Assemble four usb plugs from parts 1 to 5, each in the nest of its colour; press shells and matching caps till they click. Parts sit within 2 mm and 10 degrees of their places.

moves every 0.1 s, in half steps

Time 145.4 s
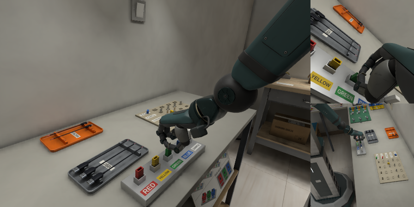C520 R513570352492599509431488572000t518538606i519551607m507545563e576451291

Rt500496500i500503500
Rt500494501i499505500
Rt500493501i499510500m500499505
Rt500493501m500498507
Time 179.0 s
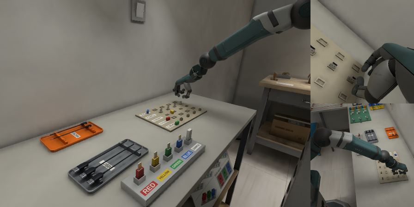C520 R538573469500600500430501571007t517532606i518563607m507544574e615475397

R502540501
R500530500
R500522500
R501512498
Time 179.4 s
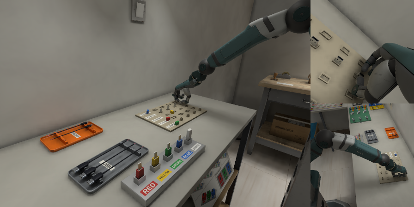C520 R538579469500600500430500571007t517532606i518563607m507544574e613478399

hold
hold
hold
Rt500504500i500495500
hold
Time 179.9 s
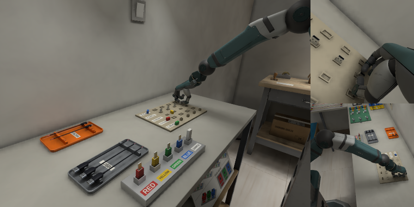C520 R538579469500600500430500571004t517533606i518560608m507544574e613478399

hold
Rt500502500i500495500
Rt500502500
Rt500502500i501495500
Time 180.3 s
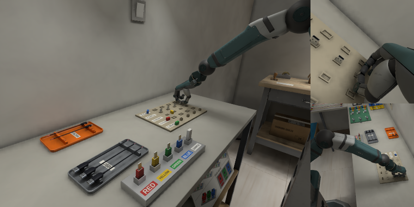C520 R538579469500600500430500571000t517536606i519555608m507544574e613478399

Rt500498500i500497500
Rt500500499i500498499
Rt501502498i501498498m500500497
hold
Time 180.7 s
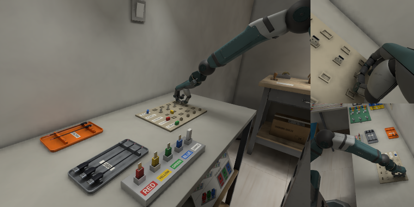C520 R538579469500600500430500571000t518536605i519553607m507544572e613478399

Rt500503499i500497499m500500497
Ri500497499m500500497
R500498500m500500497
R500494500m500500497
